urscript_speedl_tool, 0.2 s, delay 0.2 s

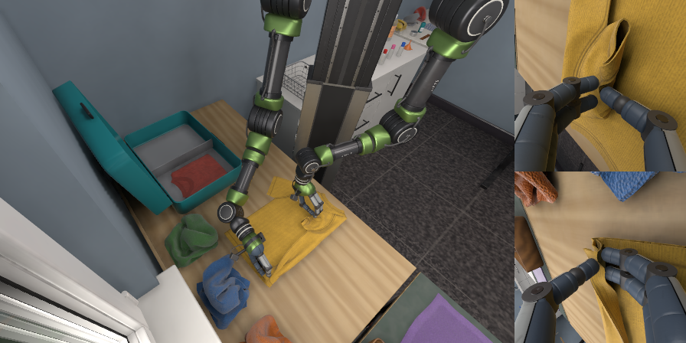R 63 913 315, 44 71 -55, -41 71 57, 2, tips 0 -9 143, 12 10 145, -12 10 145. L 256 910 550, 42 74 -52, -59 66 46, 1, tips 0 9 143, 12 -10 145, -12 -9 145. Base. Camera 942, 3 77 64, 100 -3 0

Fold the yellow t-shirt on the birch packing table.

speedl(in_tool([-0.001, 0.010, -0.018, -0.17, -0.01, 0.01]), a=5) # right
rq_move(204) # right
set_thumb([0.000, -0.006, -0.002]) # right
set_index([0.000, 0.005, -0.002]) # right
set_middle([0.000, 0.011, -0.003]) # right
speedl(in_tool([-0.001, 0.013, -0.016, -0.16, -0.03, 0.00]), a=5) # left
rq_move(204) # left
set_thumb([0.000, 0.008, -0.003]) # left
set_index([0.000, -0.010, -0.002]) # left
set_middle([0.000, -0.012, -0.002]) # left
set_base([0.000, 0.000, 0.00])
